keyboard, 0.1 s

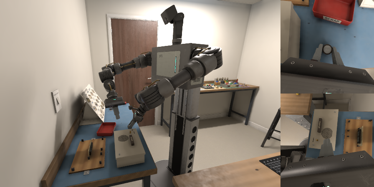R -139 342 696, 29 82 -50, -86 0 -51, 0. L -79 483 834, -57 82 -2, -2 1 100, 31. Base. Camera 518, 0 27 96, 100 0 0

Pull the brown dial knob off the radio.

L> f4 x30
